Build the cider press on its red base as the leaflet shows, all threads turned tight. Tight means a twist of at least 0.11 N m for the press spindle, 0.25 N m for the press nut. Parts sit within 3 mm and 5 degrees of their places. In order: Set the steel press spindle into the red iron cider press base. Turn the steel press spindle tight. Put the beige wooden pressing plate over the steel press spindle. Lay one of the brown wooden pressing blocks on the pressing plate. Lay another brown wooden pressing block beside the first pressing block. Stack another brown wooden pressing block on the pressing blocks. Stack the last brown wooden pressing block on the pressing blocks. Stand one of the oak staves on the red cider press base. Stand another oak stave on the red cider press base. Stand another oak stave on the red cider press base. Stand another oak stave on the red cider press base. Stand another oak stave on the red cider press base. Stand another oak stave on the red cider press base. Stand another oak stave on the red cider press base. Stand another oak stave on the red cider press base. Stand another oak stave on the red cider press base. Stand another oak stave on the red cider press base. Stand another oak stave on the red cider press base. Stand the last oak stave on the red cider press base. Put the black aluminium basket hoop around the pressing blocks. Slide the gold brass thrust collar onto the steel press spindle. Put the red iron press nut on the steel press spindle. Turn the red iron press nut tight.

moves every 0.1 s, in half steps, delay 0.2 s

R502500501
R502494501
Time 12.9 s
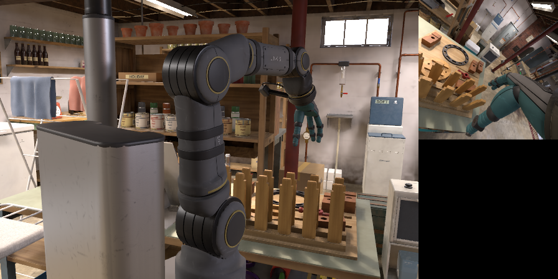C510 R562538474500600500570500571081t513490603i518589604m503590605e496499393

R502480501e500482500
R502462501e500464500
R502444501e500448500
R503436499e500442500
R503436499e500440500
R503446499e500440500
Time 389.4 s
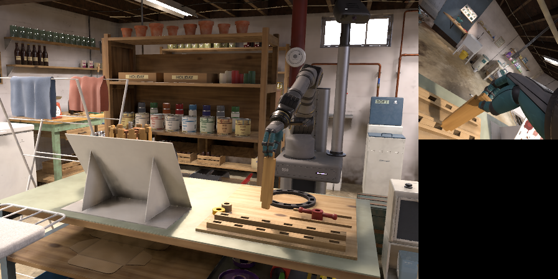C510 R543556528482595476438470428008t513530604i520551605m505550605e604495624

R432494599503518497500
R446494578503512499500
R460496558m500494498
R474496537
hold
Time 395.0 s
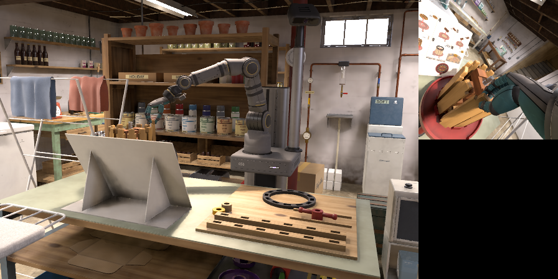C510 R440547638483598494406482473008t513530604i520550604m506551605e545487670

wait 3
R493502495503504503500
R488502491504508506500
R486502486506510506500
R488500487504508506500
R493500491
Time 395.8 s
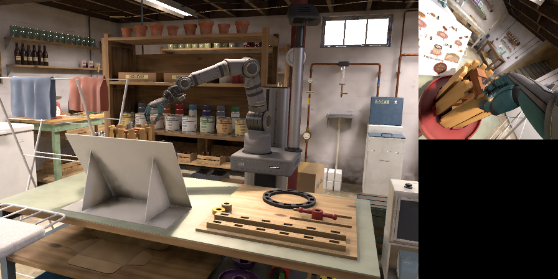C510 R438548637480598497405480476008t513530604i520550604m506551605e545488668

R495502496
R498506499501502503500
R498508499
R498512499
R498514499500500500500
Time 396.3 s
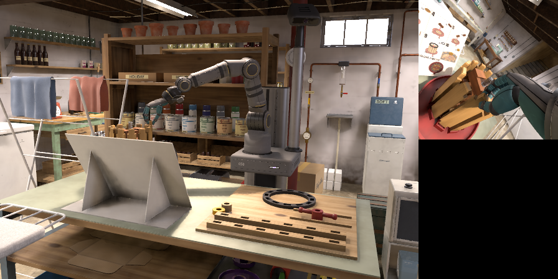C510 R438548636478598498405479477008t513530604i520550604m506551605e545488666

R500512500
hold
hold
hold
hold
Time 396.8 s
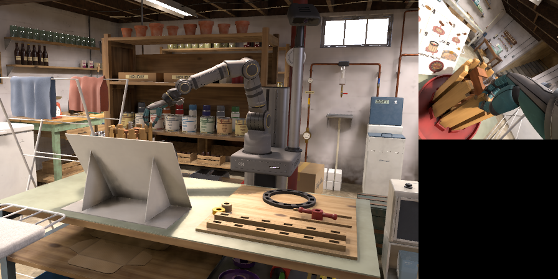C510 R438550636479598498405479477008t513530604i520550604m506551605e545489666

R500512500
R500522500t501510497i499496499m499495498
R498526499t500503499i500499499m500498499
R499522497t500499500i500501500m500501500
Rt500499500i500501500m500502500
R500508500t500499500i500502500m500502500
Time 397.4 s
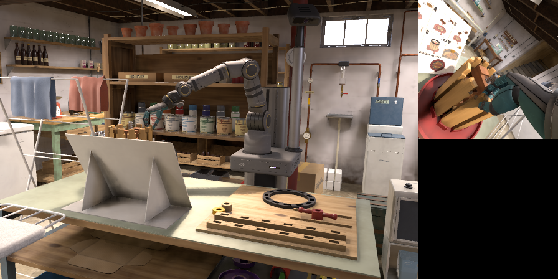C510 R438554636479598498405479477011t512528605i520551604m506551605e544489665

Rt500498500i500503500m500503500
Rt500496500i500503500m500503500
Rt500496500
hold
hold
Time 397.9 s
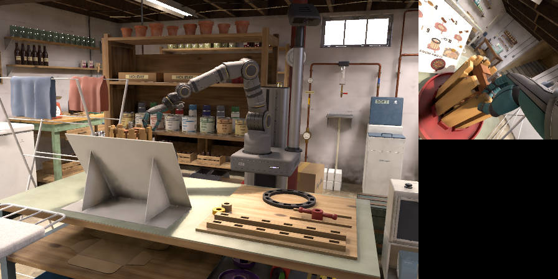C510 R438555636479598498405479477017t512525605i520555605m506555605e544489665

Ri500500501
hold
R499496497
R498478499
R503462499t500497500i500503500m500502500
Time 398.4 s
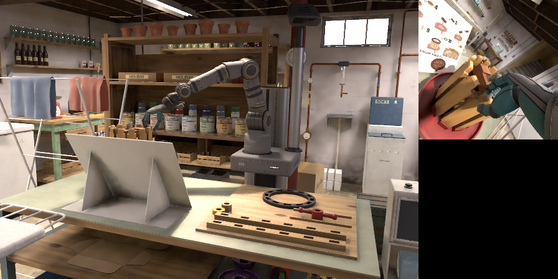C510 R438554636479598498405479477019t512524605i520555606m506555605e544489665

R513458494t500491500i500508500m500508500
R531466486t500486500i500513500m500513500
R560484469500498500500t500483500i500517500m500517500
R593500455501496498500t500482500i500518500m500518500
R623518442501490496500t501482500i500518500m500518500
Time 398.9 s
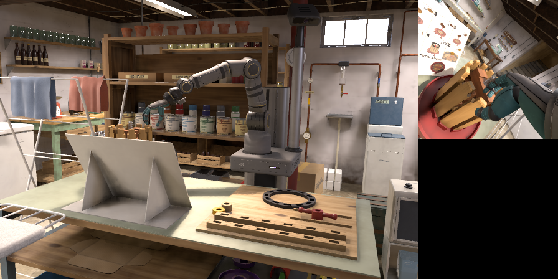C510 R441548634478598498405479477044t512511605i520568606m506568605e548487667

R643532433502486494500t501484498i500513499m500516499e526482605
R652546427503480492500i500509498e504490612
R652552425503476492500m500505500e494498593
R653554424504472495500e496502564
R653558424505470493500e498502535
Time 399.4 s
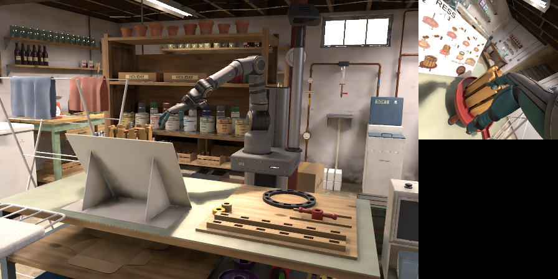C510 R467554622482598498407482468081t513491604i520586605m506589605e553484683

R653560424505468491500
R653562424503466491500
R652564425504466489500
R652566425504464489500
R652566427504464489500
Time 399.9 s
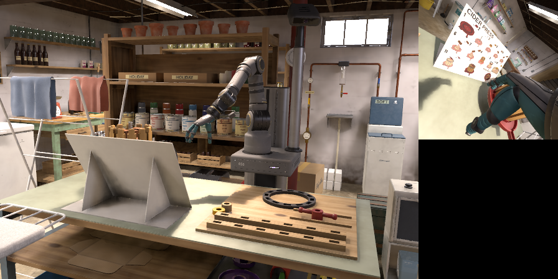C510 R500567606487599497416488447081t513490603i520587605m506590605e554485686

R654566428504464489500
R655566431504464489500
R655568435506466489500
R657568438506468489500
R658568440503468491500
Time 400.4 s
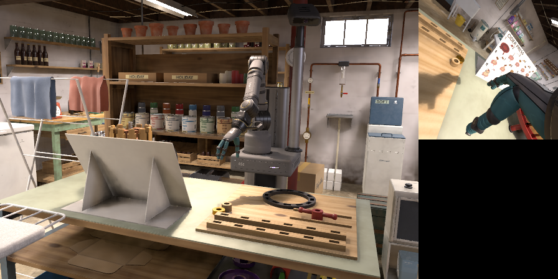C510 R527579594494600498429494430081t513490603i520587605m506590605e559485675

R658566440503470491500
R657566442503474491500e569528427
R649562446503478492500
R637558450502482494500
R618550457
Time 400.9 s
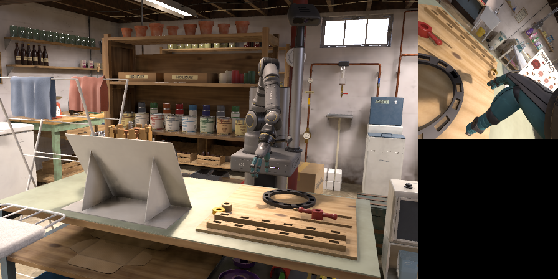C510 R557591582499600501443500418081t513490603i520587605m506590605e571489660

R598542463
R573532473499496497500
R554522481
R529512489
hold
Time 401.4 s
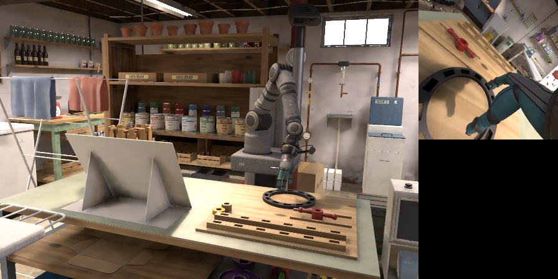C510 R577600575501600501447501415081t513490603i520588605m506590605e580495652

hold
hold
R498498499
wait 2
Rt500497499i500505498m500502499
Rt500490496i499512494m499507496
Rt499484491i498516491m498515491
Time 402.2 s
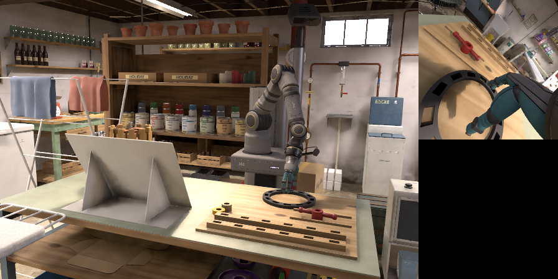C510 R579600575501600501448501415081t513489603i520589604m506591605e581496652

Rt499484489i498520486m498517488
Rt498488490i499514489m499511491
Rt500493493i500510491m499508493
Ri500505494
Ri500501497
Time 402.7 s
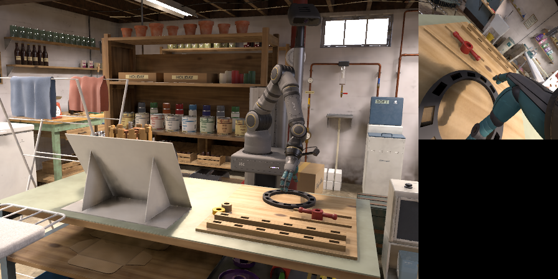C510 R579600575501600501448501415081t512470590i518609592m504608593e581496652

R498502499t501502502i500493505m500497503
R497514501t501505504i500494505m500496504
R497526503m500495504
R494538504t500503503i500496503m500495504
R494542504t500502502m500496503
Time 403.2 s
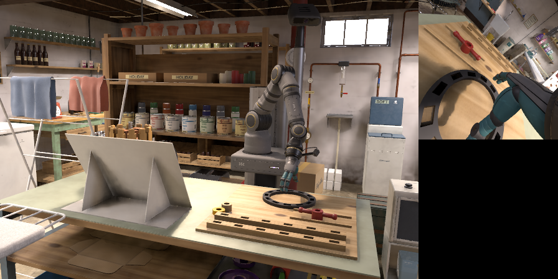C510 R579602575501600501448501415081t513472592i518605594m503606594e582497651

R494546504t500502502
R497544503t500502502
R497542503t500501500i500498501m500499500
R497536501t500502501i500496502m500498501
R497524501t500500499i500499500m500500499
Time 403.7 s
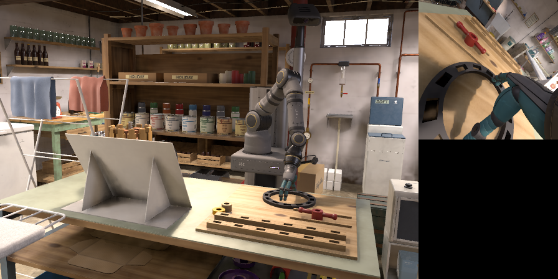C510 R578610575501600501448501415081t513475595i518602596m503602597e588502648

Rt500496497i500506496m500505496
Rt500493494i500510493m500509494
R496504499500500500500i500509493m500509494
Rt500494494i500505496m500508495
Rt500493494m500508495
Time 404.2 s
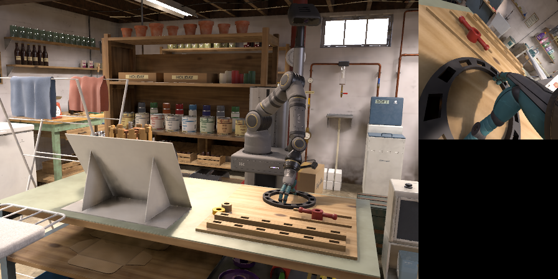C510 R578613576500600500448501415081t513474593i518607592m503605594e591504647

Rt500492493i500504498m500509495
R497500501t500491492i500504497m500510494
Rt500490491m500510494
Rt501488490i500504496m499511493
Rt501487489i500505496
Rt501486488m499512493
Rt501485487i500505496m499513492
Rt501484486m499514492
R498496499t502483485i500506496m499514491
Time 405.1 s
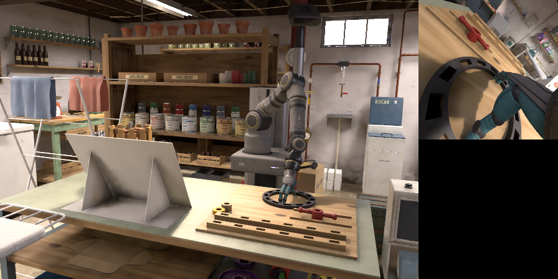C510 R578614576500600500448501415081t513475593i518608590m504607593e591504647

R498476499t502483484m498515491
R496454501t502482482i500506495m498516490
R483434505t501481481i501507495
R465426513t502480480m498517489
R432424524500502500500t503480478i501507494m498518488
R398426535500504500500t503479477i501508494
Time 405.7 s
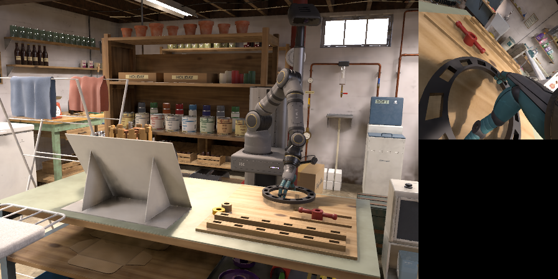C510 R576606576501600500448500415081t512475593i517608591m504607593e585499650

R369426544500512500500t503478475i501508493m498519487
R352426551500518500500t505478474m498520486
R344426554500524500500t506477474i502509493
R341424557502528501500t506477472m498521485
R340424559502532501500t506476471i502510492
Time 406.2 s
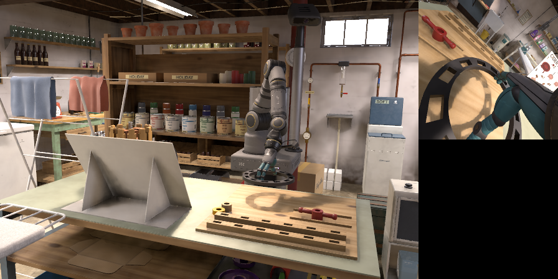C510 R553592584501600500441500419081t510474593i517608591m504607593e570489661

R341422557502536501500t505476471m498522484
R341420557500538500500m497523483
R342418555500540500500t508476471i503511491
R342418555500542500500t509475470i503512490m497524482
R342418555502542501500m498524481
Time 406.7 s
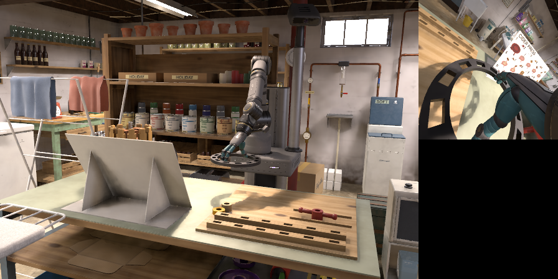C510 R522577594501600500424500435081t505474592i517608591m503607593e558485675

R342418555502544501500m498524481
R340416553502544501500i504512489m498525480
R342416554499542502500t512475470i504513489
R340416553499542502500m498525479
R340418555499540502500t513474470i505513489
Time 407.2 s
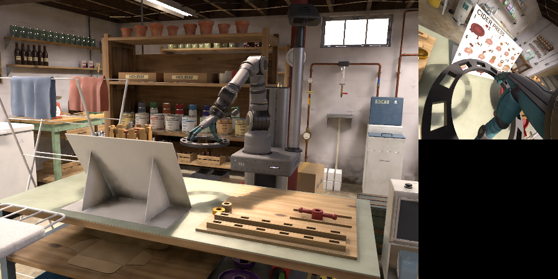C510 R492561605501600500409501459081t501476592i517609590m503609592e556485678

R340422555501540503500
R337428556501536503500t513473469m498524478
R335434555501534503500t513473469i505513488
R333444556499532502500t513473469i506513488m498524478
R331454556499528502500m498524478
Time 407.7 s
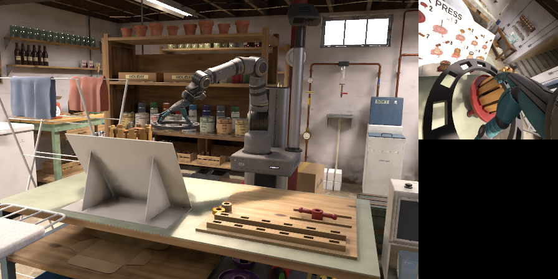C510 R461547616501600500401501484081t502477593i517609590m503610592e552488664

R333468555499524502500t513473469
R338482554499518502500m497525477
R354492549499512502500
R375504544
R409520533499504502500t513472469i506513488
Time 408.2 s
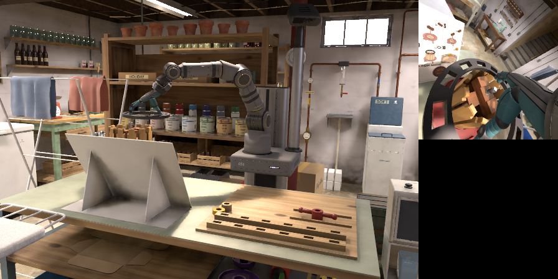C510 R427540627501600500400501500081t501477593i517610590m504610592e530501653

R441538523
R469544510m497525477
R485542505t511472468i507512488
R495528502m496525476
Rt511472467
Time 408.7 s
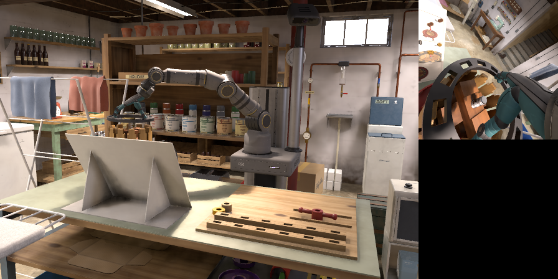C510 R418547630501600500400501501081t503477594i517610590m504610591e519509654

Rt511472468
Rt512472468
Rt513472468
hold
Rm495524476
Rt513472468
hold
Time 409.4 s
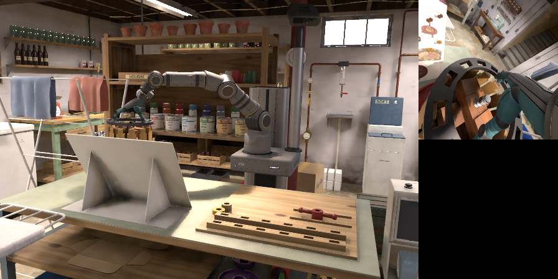C510 R417549630500600500400500501081t501478594i518610589m504610591e519509653

hold
Rt514471468m494524477
R501498498
R502500494499504497500
R503504491499510496500i507511490
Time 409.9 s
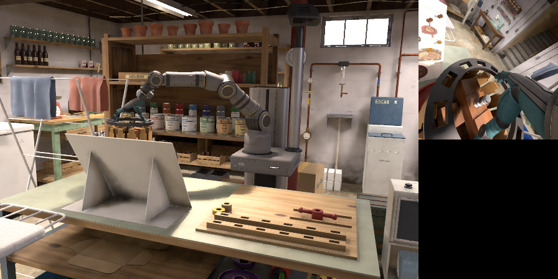C510 R417549630500600500400500501081t502478594i517611589m504611591e519509653

R503506491498512495500t512471467m494524477
R503510492498510495500
R501512496t513471467
R501514498
R500514500t512471467m493524477
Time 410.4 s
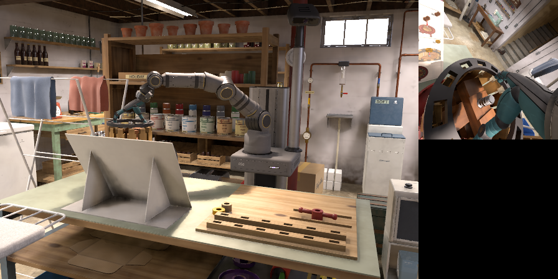C510 R418551629503600498400503507081t502478594i517611589m504611591e518511652

R501514498t512471467m493524478
Rt513471467i508510491
hold
Rt513471467m493523478
hold
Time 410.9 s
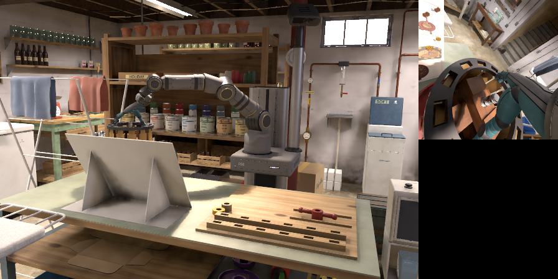C510 R418553629504600498400504507081t502478594i517611589m504611591e518512652

Rt513471467
hold
R500498500t513471467
R500504500i509510492m493523479
R502512501t512478483i505504498m496513492
R502516501t511493498i502497503m499500502
R502516501t509497500i501493505m499497503
R499512502501498503500t504499500i500493505m500496504
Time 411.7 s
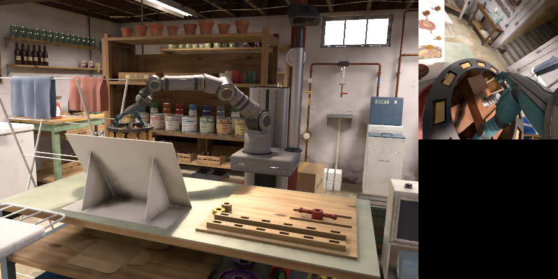C510 R418556629504600498400504507081t510476595i518608592m504608593e518512652

R499510504501494503500m500495504
R496508505502488505500t502501501
R495504509504484506500t501506503i500494503m500496501
R497502508502486505500t501518508i500485506m500492502
R498500506t501524508i499482506m500490502
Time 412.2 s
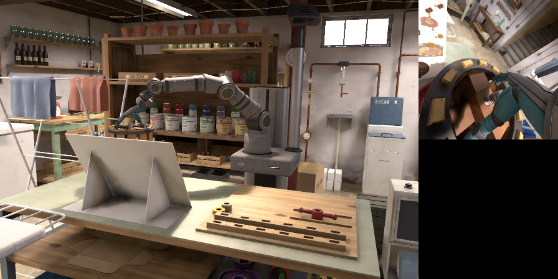C510 R417557630501600499400501502081t513477596i518601597m504602597e519510652

Rt500517506i500489504m500494502
Rt499487494i500512495m500506499
hold
hold
R500476500t500493496
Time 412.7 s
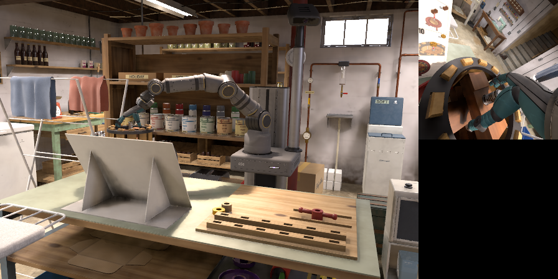C510 R417557630500600500400500498081t513481598i518599597m504601598e519509653

R500452500t500499499i500499501m500497502
R501432496t500506504i500493506m500491506
R503430491t500511506i500489507m500488507
R512442466t500510506i500487507m500488505
R527456437t500507504i500485504m500487502
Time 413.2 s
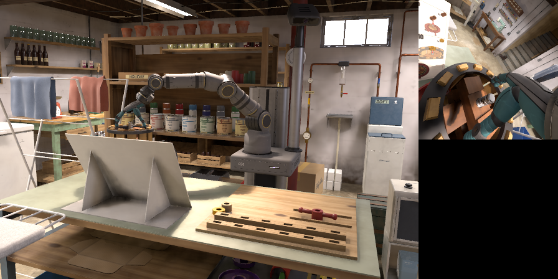C510 R417549630500600500400500498081t513483600i518597601m504595603e518509654

R554472405497504501500t500504502i500487502m500489501
R579482382495506502500t500508502i500488500m500488500
R604500372490510503500t500511501i500496500m500495500
R619516371489514502500t500510501i500497500m500495500e599472444
R627538378487516502500t500505500
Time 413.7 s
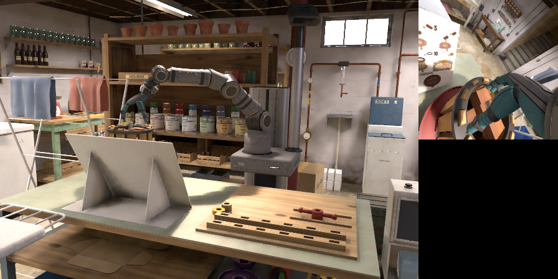C510 R429544610499600497400499502067t513497605i517576605m504577605e525508648

R631554386484518503500t500504500
R632570395484520503500i500499500
R631578396482522504500t500513500i500492500m500496500
R630584398482522504500t500501500i500501500m500499500
R630586400482522504500t500509500i500494500m500497500
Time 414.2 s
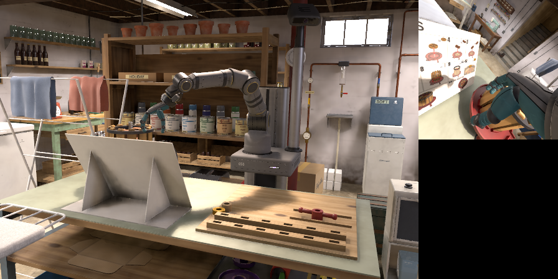C510 R454555588495599487401498515053t513507605i517571606m504573605e545504639

R628588400482522504500t500496500i500504500m500502500
R627588401482522504500
R626588399482522504500
R626588399482522504500
R625588396482520502500
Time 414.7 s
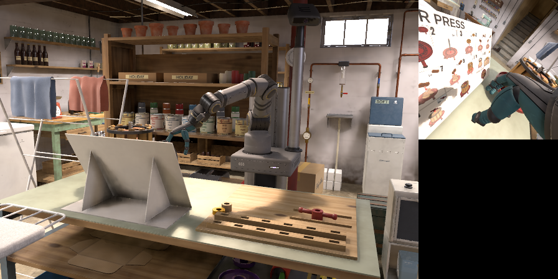C510 R476571571490597477404497528057t513505605i517574606m504575605e562511630

R622590397482520502500
R615586399485516501500
R605584404489514502500
R586574414
R569564427496506501500
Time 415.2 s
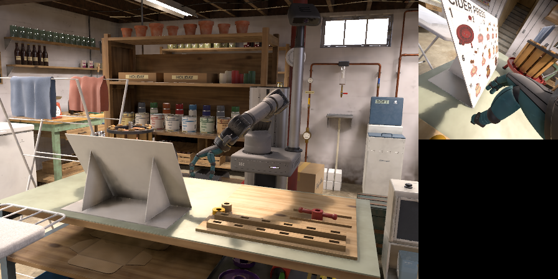C510 R499587550485594468408499540058t513504605i517575606m504575605e571527623

R548550445
R534536459
R520522475
hold
hold
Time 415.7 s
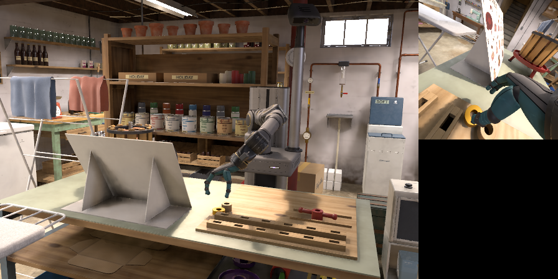C510 R509597539484593467410499543058t513504605i517575606m504575605e567540619

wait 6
R497498501
hold
hold
R499518502498500499500
R499538502
R501556503
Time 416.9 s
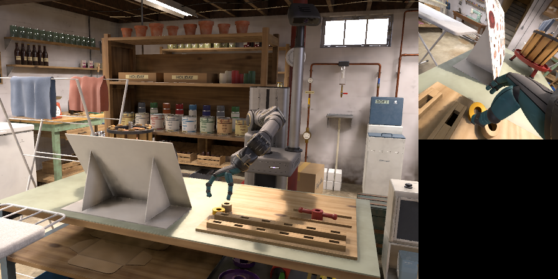C510 R510597539484593467410500543058t513504605i517575606m504575605e567541619

R499558502t500501500i500499500m500497500
R499552502t500503500i500497500m500495500
R499544502m500495500
R499530502t500503500i500497500m500495500
Rt500503500i500497500m500495500
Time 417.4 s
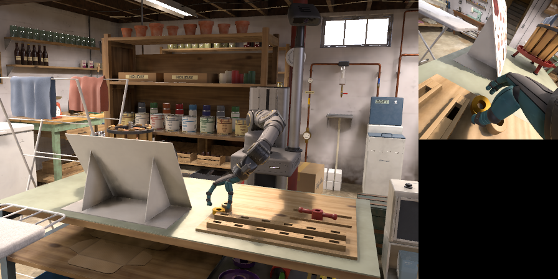C510 R510607539484593466410500543054t513506605i517573606m504571605e567546618

Rt500503500i500496500m500495500
Rt500503500i500496500m500495500
Rt500503500i500496500m500495500
Rt500504500i500495500m499500500
Ri500495500
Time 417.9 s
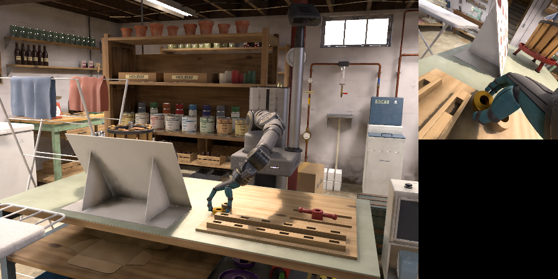C510 R510610539484593466410500543045t513510605i517568606m504565605e566547618

Rt500504500i500494500m500501500
Rt500500499i500498500m500498500
Rt500505499i500496499m500497499
Rt501511498i500493498m500495499
Rt501515498i500491498m500494499
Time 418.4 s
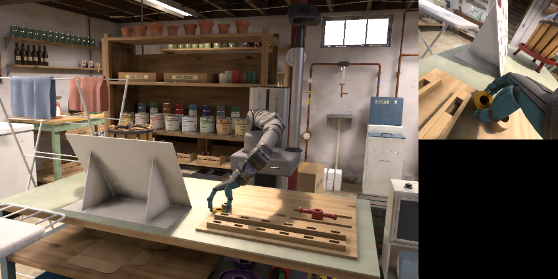C510 R510610539484593466410500543040t513512604i517563606m503565605e566547618

Rt501513498
R500498500t501512498i500489498m500493498
R500494500
R500476500
R499452502
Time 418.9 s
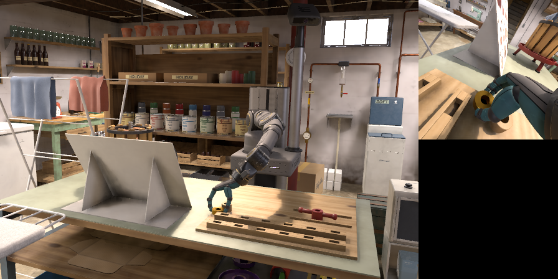C510 R510610539484593466410500543036t512515604i518563605m503564605e566548618

R491430512
R477418528t502513498m500497500
R455412554
R433410580e535406527
R415408601
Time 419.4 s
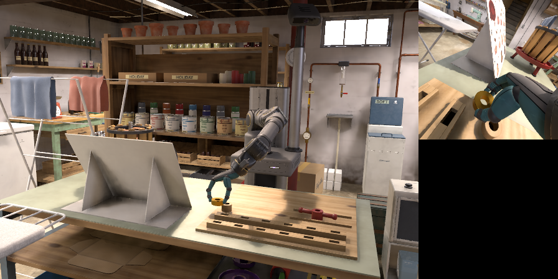C510 R507598542484593466409500543036t512514604i518562605m503562605e570538619

R402408611500502500500
R394408617
R389408617500504500500
R389408617
R388406617502504501500
